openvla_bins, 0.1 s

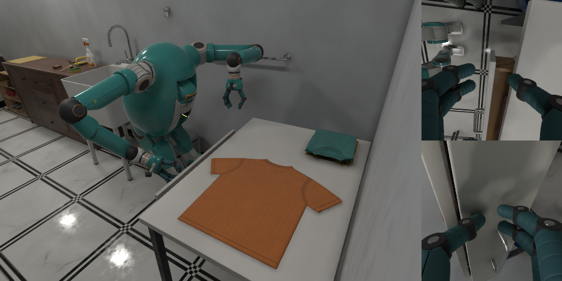R -137 150 1135, 91 41 -1, -33 76 55, 14, tips 0 -17 146, 12 15 146, -12 15 146. L 125 -183 1357, 5 87 49, 86 21 -47, 40, tips 0 29 145, 12 -28 146, -12 -28 147. Base. Camera 1408, -6 -86 -50

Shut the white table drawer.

132 130 125 128 128 128 34 128 128 128 128 128 128 128 128 128 128 128 128 128 128 128 81 128 128 128 128 128 128 128 128 128 128 128 128
